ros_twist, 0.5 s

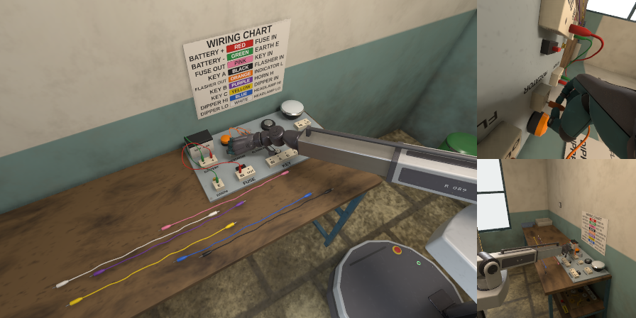R 793 571 60, 85 29 -44, -33 95 -1, 0, tips 18 36 104, 19 57 104, 7 32 70, -8 29 64, -17 31 57. Base. Camera 80 807 841, 61 -23 -76, -39 -92 -3

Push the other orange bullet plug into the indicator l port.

twist: {linear: {x: 0.001, y: 0.000, z: -0.004}, angular: {x: 0.00, y: 0.00, z: 0.00}}
gripper: {position: 0.000}
thumb: {thumb_x: 0.001, thumb_y: 0.009, thumb_z: -0.007}
index: {index_x: 0.000, index_y: -0.008, index_z: -0.006}
middle: {middle_x: 0.000, middle_y: 0.000, middle_z: 0.000}
ring: {ring_x: 0.000, ring_y: 0.000, ring_z: 0.000}
little: {little_x: 0.000, little_y: 0.000, little_z: 0.000}
cmd_vel: {linear: {x: 0.000, y: 0.000}, angular: {z: 0.000}}
